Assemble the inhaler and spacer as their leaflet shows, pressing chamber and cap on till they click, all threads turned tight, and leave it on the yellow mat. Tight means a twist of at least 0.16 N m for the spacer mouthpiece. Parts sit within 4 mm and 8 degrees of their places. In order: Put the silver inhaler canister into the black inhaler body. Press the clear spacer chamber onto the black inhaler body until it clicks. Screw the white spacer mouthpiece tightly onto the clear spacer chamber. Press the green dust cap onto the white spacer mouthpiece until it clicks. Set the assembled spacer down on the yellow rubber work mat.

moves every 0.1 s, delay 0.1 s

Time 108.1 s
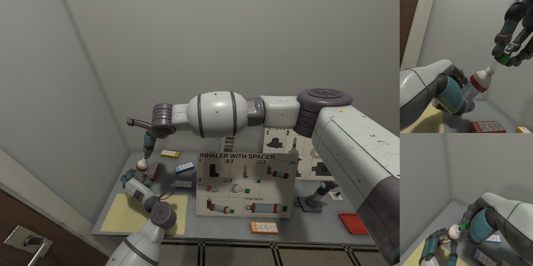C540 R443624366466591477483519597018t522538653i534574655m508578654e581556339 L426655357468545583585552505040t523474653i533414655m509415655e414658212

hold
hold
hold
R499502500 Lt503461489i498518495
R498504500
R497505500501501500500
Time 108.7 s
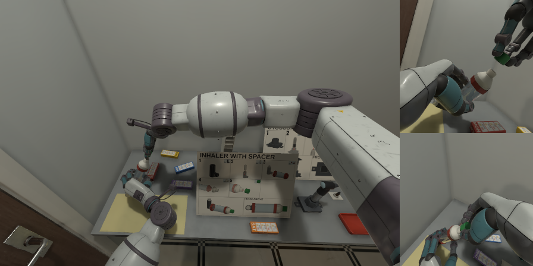C540 R443625366466591477483519597018t522538653i534574654m508578654e581556339 L426655357468545583585552505040t522475653i534415655m510415655e414658212

R497505500
R497505499
R497506499 Lt504461488
R497505500
R497506500
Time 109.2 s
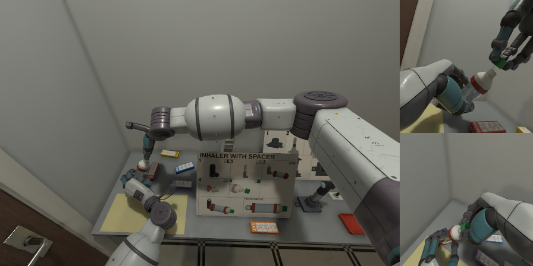C540 R441627366466591478484518597018t522538653i534574654m508578654e579558339 L426655357468545583585552505040t522475653i534415655m510415655e414658212

R497505499
R497506499500500501500t501525492
R498505499
R498506499e497501501
R497505499
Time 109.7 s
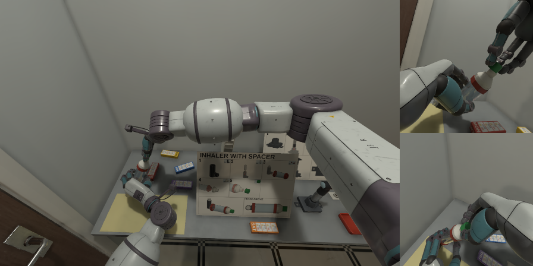C540 R440630365465591478484518597018t521538653i533574654m508578654e578560339 L426656357468545583585552505040t523475653i534415655m510415655e414658212

R497506498t502529490i498487495m500485494 Lt505461488
R500500500t503534487i497485494m500483493 L500500500
R501499499500500500500t504536485i497484493m499482492
Rm499482492
R500501499
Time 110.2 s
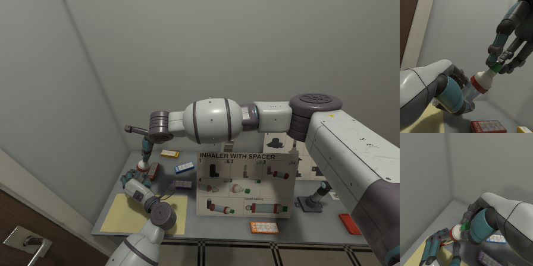C540 R440630365465591478484517597017t520538653i533573654m508578654e578560339 L426656357468545583585552505040t524475653i534415655m510415655e414657212

Rt504535486
hold
hold
R501499500
R502497501
R502496502
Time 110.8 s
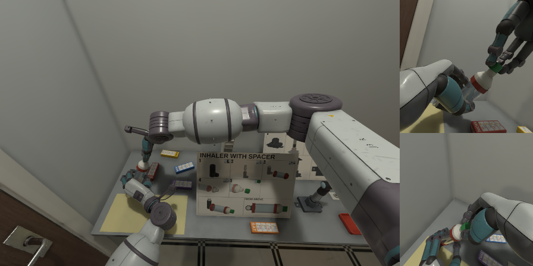C540 R440630365465591478484517597017t520538653i533574654m509579654e578559339 L426656357468545583585552505040t524475653i534415655m510415655e414657212

R502496501
R501498501500501499500 Lt505460488
hold
R500500500500500500500
hold
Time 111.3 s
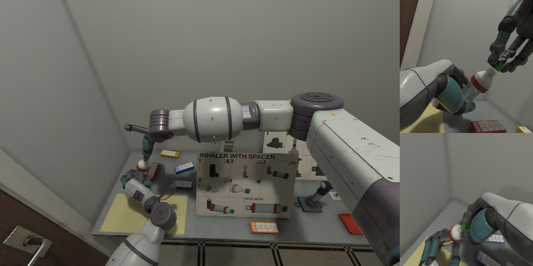C540 R441629366466591478485517597017t520538653i533574654m509579654e579559339 L426656357468545583585552505040t525475654i534415655m510416654e414657212

hold
hold
hold
R499502501499499500500
R498503501498499500500
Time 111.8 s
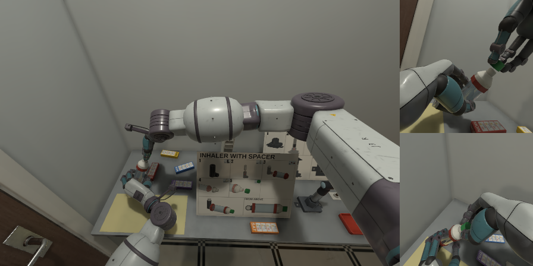C540 R441629366465591478484518597017t520538653i533574654m509579654e579559339 L426656357468545583585552505040t526475654i534415655m510416654e414657212

R497504501
R497504500499500500500
R498505499
R498504498
R498504498
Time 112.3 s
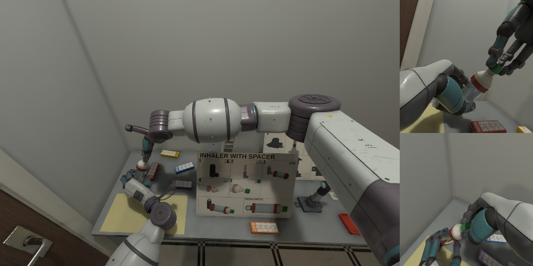C540 R439631365466591476484520597017t520538653i533574654m509579654e577560339 L426656357468545583585552505040t526475654i534415655m510416654e414657212

R497504498
R497505498
R498504499
hold
R500501500 Lt502460487i498519494m498517493
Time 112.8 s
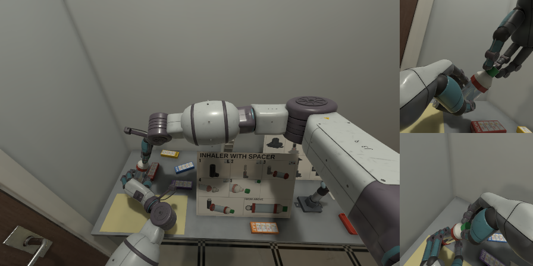C540 R438633365466591476484519597017t520538653i533574654m509579654e576562339 L426656357468545583585552505040t525475653i534414655m509416654e414657212

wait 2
R499502499t505535486i498484494m499481491
R498503499
R497505498
R497505498
R497506498
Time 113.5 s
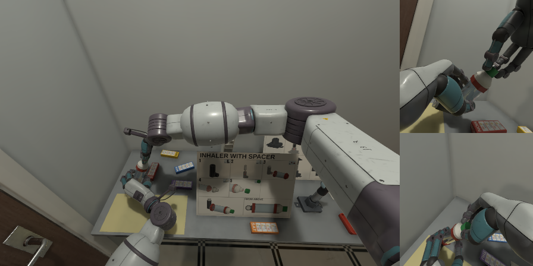C540 R438634365466591476484519597017t521538653i534573654m509578654e576563339 L426656357468545583585552505040t525475653i534414654m508416654e414657212

R497507497
R497508497e496501501
R497508497
R497507497
hold
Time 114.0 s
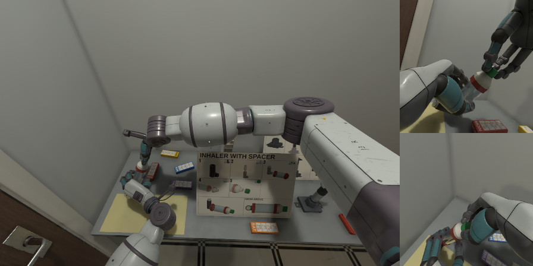C540 R437635364466591476484519597017t521538653i534573654m509578654e575562339 L425657356467545583585552505040t524475653i533414654m508415654e414657212

hold
R499502498
R501499499
R502497500t506535485
R503496501
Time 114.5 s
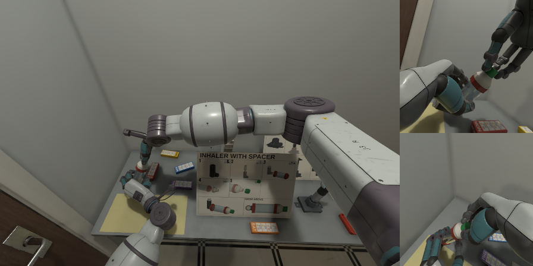C540 R438634364466591476484519597017t521538653i534573654m509578654e576562339 L426656356468545583585552505040t524475653i533414654m508416654e414657212

R503494502
R503493502
hold
R502496502
hold
Lt501461488m500517494
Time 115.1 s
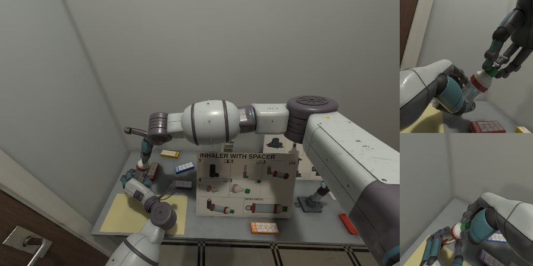C540 R439633365466591476483520597017t522539653i535573654m509578654e577561339 L427655357468544584585552505040t526475653i534414654m508416654e414657212

R501497501
R500500500
hold
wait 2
R500500500
hold
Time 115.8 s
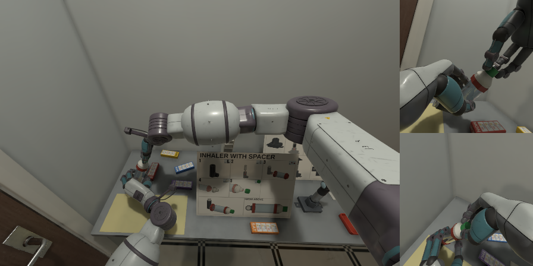C540 R439633365466591476484519597017t522539652i535573654m509578654e577562339 L426655357468545584585552505040t526475653i534414654m510415655e414657212

hold
hold
hold
R500500500
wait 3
R501497501t503522493i497490496m499488495
R502495502t500504499i500498499m500498499
R502495502500501499500t500499500i500501500m500501500
hold
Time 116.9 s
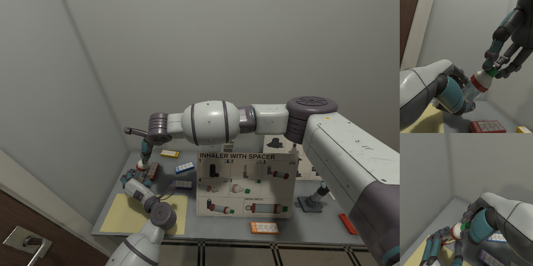C540 R439633365466591476484520597019t522537653i535574654m509579654e577561339 L426655357468545584585552505040t526475653i534414654m510415655e414657212

Ri500501500
Rt500500499m500500499
Rt500497500i500504500m500504500
R501497500t500493500i500510500m500508500
R504488503500499501500t500490500i499513500m500511500 L500499499499500500500
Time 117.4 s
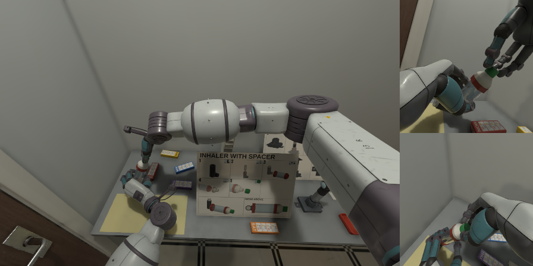C540 R439632365466591476485520597029t521533653i535580654m509584654e577561339 L426656356468545583585552505040t525475653i534414654m510415655e414657212

R508479506t500490500i499513500m500511500 L501499499498501501500
R509477507m500507500 L502499498496502501500
R508481506m500502500e507486500 L503499496493502502500
R506488505m500499500 L504499494489503502500
R504491506i500501500 L505499493487505503500
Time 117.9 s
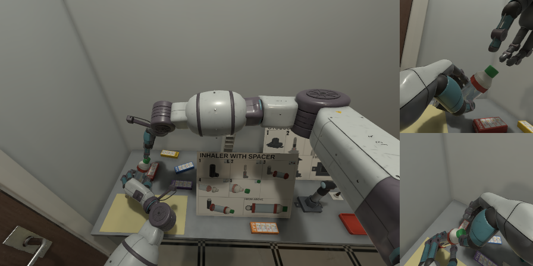C540 R443622368465591476484519597050t521523653i534592654m509594654e581555339 L427656355469552580584555497040t525475653i534414654m510415655e413657211

R502497505 L506499491484506504500
R501498505 L506499491483506504500
R501499505 L507498491483506504500
R502499505 L507499491482506504500
R502499504 L507499491482506504500
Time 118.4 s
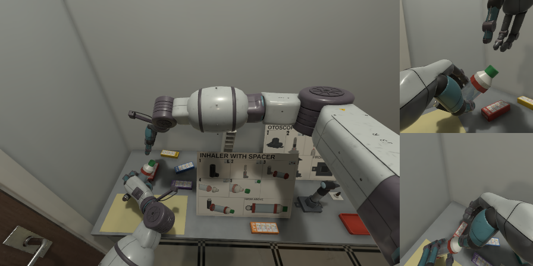C540 R444621371466591476484520597050t521523653i534593654m509593654e582554339 L431656350472571564578556472040t525475653i534414654m510415655e409656210

R502499504 L506499491482506504500e491498508
R502499505 L507500491483507504500
R501500505 L506501490483507505500
R501498505 L505502488483507505500
R502499505 L505504485483507505500
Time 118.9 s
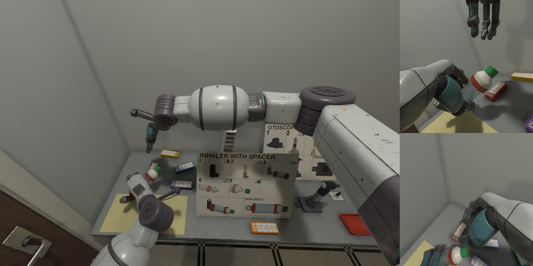C540 R444620373466591476484520597050t521523653i534593654m509593654e582554339 L434657343472585543569550447040t525475653i534414654m510415655e405654213

R502499505 L504506484483508505500
R502499505 L504507483484509505500
R501499505 L503508482484509505500
R501499505 L503509482483509505500
R501499505 L503508482483509505500e499499498
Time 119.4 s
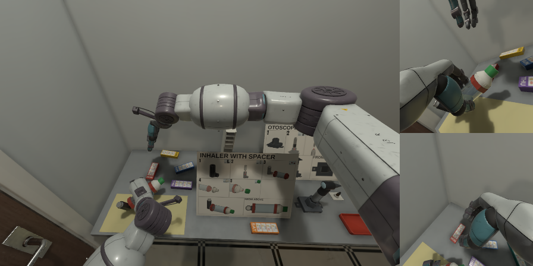C540 R445620375466591476484520597050t521523653i534593654m509593654e582554339 L436662334468592522555537425040t525475653i534414654m510415655e399652214

R502499506 L503508483484508505500e510503492
R502499505 L504508484486507504500e519507488
R502499503 L503506487488506503500e519507489
R501500502 L502505490492505502500e513505493
L501502495495503502500e505502498
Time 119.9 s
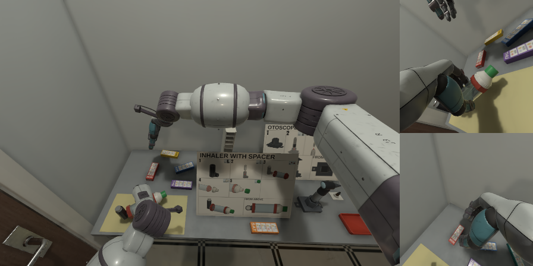C540 R446620378465591476484519597050t521523653i534593654m509593654e582554339 L437665326464593505543522412040t525475653i534414654m510415655e405654209

R500500501 Le500500501
L500499500
hold
hold
hold
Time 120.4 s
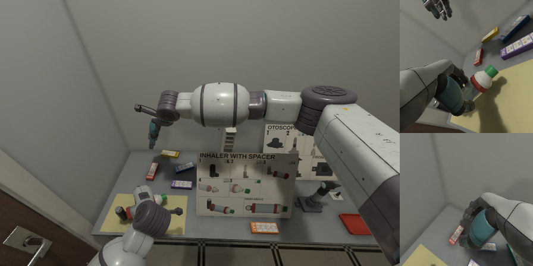C540 R446620378465591476484520597050t521523653i534593654m509593654e582554339 L437666325463593504542520412040t525475653i534414654m510415655e405654209

hold
hold
L500507500
L500513499500499500500
L500516498500499501500
L501513499500499501500
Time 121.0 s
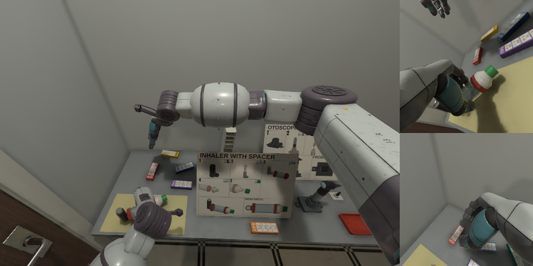C540 R446620378465591476484520597050t521523653i534593654m509593654e582554339 L437670325462593503543521412040t525475653i534414654m510415655e406654208

L501511500t503461487
L500508500
L500506499
L500505499
hold
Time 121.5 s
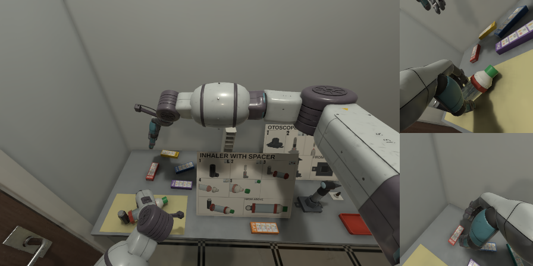C540 R446620378465591476484520597050t521523653i534593654m509593654e582554339 L437674325462592503543521412040t525475653i534414654m510415655e406654207

hold
hold
hold
hold
L500500500
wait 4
L500500500
hold
hold
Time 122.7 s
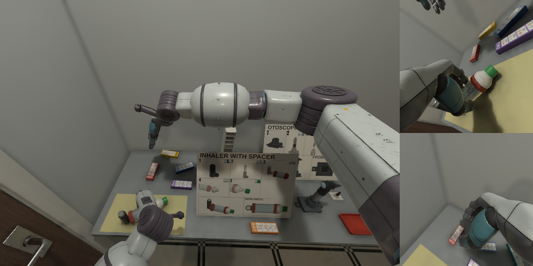C540 R446620378465591476484520597050t521523653i534593654m509593654e582554339 L437674325462592503543521412040t525474653i534414654m510415655e406654207

L500501500t502472493i498514496m499513495
L500502500t501492499i499504499m500504499
L500502500499501500500t500501500i500499500m500499500
hold
Li500499500m500499500
Lt500500499m500499500
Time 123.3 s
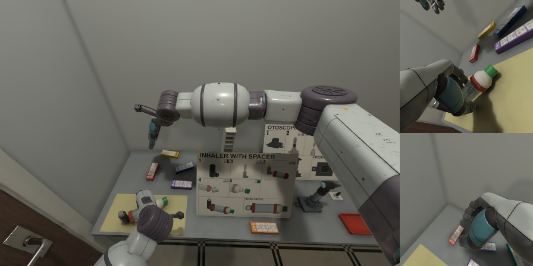C540 R446620378465591476484520597050t521523653i534593654m509593654e582554339 L437674325462592503542520412044t525477653i534412654m510413655e406654207

Lt500502500i500497500m500497500
L500499500t499505500i500493500m500491500
L502494500500499500500t497508500i500490500m500490499
L505488500t497508500i500489500m500489499
L507483501501499500500t498506500i500491500m499491500
